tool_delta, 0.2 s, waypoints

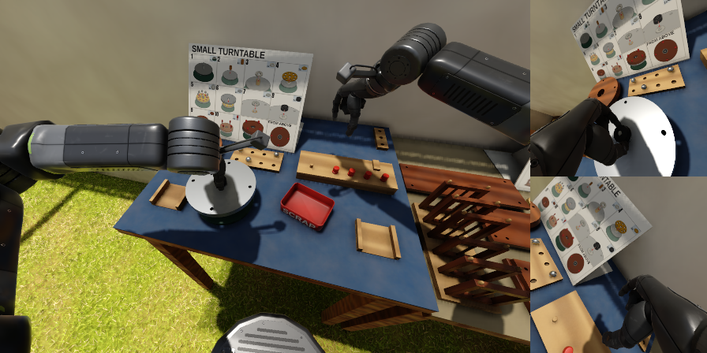R 208 315 467, 0 100 0, -20 0 98, 48, tips 15 4 125, 15 89 125, 7 44 74, -10 40 66, -22 39 59. L -120 375 313, 0 100 0, 30 0 -95, 15, tips 14 -27 124, 14 -70 125, 7 -45 63, -10 -43 56, -22 -42 50. Base. Head 6 40. Camera 466, -1 76 65, 100 2 0

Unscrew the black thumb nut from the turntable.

R501500500t500501500i500500500m500500500r500500500l500500500 L500498501500500589508t501507499i500494500m500500504r500501502l501502502 B500500500
